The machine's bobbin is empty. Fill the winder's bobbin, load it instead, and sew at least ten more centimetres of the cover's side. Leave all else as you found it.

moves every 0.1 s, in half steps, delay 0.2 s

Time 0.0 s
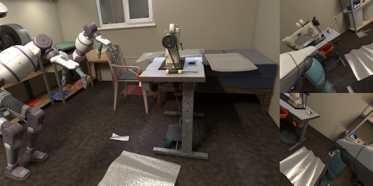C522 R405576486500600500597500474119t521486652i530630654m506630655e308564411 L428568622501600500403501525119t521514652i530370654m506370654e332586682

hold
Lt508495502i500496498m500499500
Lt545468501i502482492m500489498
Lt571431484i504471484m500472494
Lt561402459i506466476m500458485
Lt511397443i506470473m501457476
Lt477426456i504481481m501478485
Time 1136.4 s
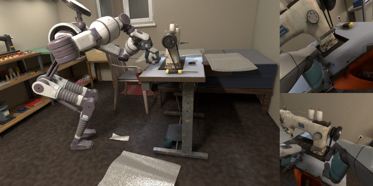C522 R505554579507594534598500480000t524544633i527573636m508554593e406529475 L521591625506600497407507536015t524467633i526417635m509445593e452589732

L500498500
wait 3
Lt500499500i500501500
Lt500495500i501505500
hold
Li501505500
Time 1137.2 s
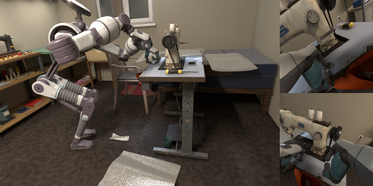C522 R505554579507594534598500480000t524544633i527573636m508554593e406529475 L521591625506600498407507536011t524464634i526420635m509445593e452588732

Li500505500
Lt500502499i500501500
Lt500500499i500501499m500500498
Lt501497498i501503498m500501496
Lt501496498
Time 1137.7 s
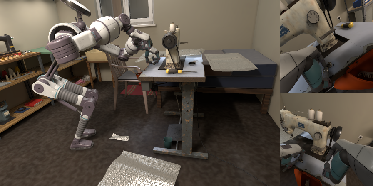C522 R505554579507594534598500480000t524544633i527573636m508554593e406529475 L521591625506600498407507536010t524464633i526423635m509445592e452588732

Lt500494498i500505498m500500496
Lt500495499i500505499m500500496
Lm500500496
Lm500500496
Li501505498m500500496
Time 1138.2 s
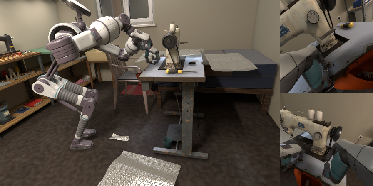C522 R505554579507594534598500480000t524544633i527573636m508554593e406529475 L521591625506600497407507536007t524463633i526424635m509446585e452588732

Lm500500496
hold
Lm500499498
hold
hold
L500496500
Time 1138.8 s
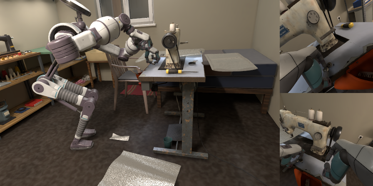C522 R505554579507594534598500480000t524544633i527573636m508554593e406529475 L521591625506600497407507536007t524463633i527424635m509445579e452588732

L500490500
L501486496
L502486492
L503490486
L504496482502500500500
L505500479e512490484
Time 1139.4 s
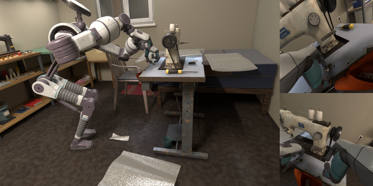C522 R505554579507594534598500480000t524544633i527573636m508554593e406529475 L521589624506600497407507536007t524463633i527424635m509445579e453587730

L506500477
L504500482
L503502488
hold
hold
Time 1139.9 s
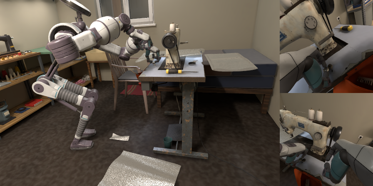C522 R505554579507594534598500480000t524544633i527573636m508554593e406529475 L523589619506600498407506536007t524463633i527424635m509445579e455586726

hold
R513498480497504505500
R529496458493508513500
R549492432487512520500
R559492415484516525500
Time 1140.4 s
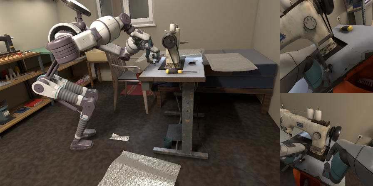C522 R507554575504595531597503478000t524544633i527573636m508554593e407529475 L523588619506600498407506536007t524463633i527424635m509445579e455586726

R565496409483516527500
R567504409482514524500e550496522
R571510410483512521500e546496521
R573514410483510519500e548498524
R572522414484506515500e542500522
